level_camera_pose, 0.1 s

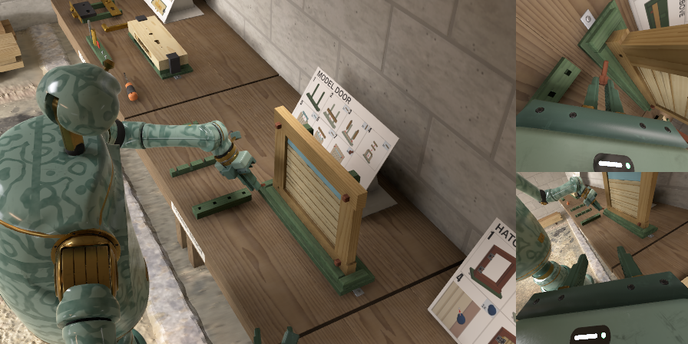R 34 1079 756, -6 34 94, 100 1 6, 54. L -10 1246 1389, 56 82 -7, 71 -53 -47, 13. Base. Camera 1323, 0 65 76, 100 0 0
R508770439494534594600501506054 L498812597556582493571447453013 B500500500

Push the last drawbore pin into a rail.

R509770439 L499813596557582507563461433000
